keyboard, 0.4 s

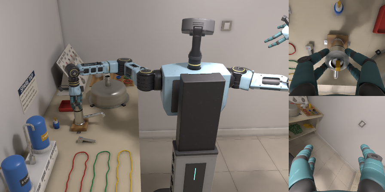R 730 455 1482, -34 53 77, 69 -42 59, 112, tips 19 -66 131, 19 66 131, -19 66 131, -19 -66 131. L -395 830 1361, 0 100 0, -9 0 100, 35, tips 20 26 130, 19 -26 131, -19 -25 131, -19 27 131. Base. Camera 1808, 0 49 87, 100 0 0

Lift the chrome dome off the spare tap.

L> d3 r46 w3 x14 thumb 0 9 6 index 0 -10 11 middle 0 -11 11 ring 0 10 12
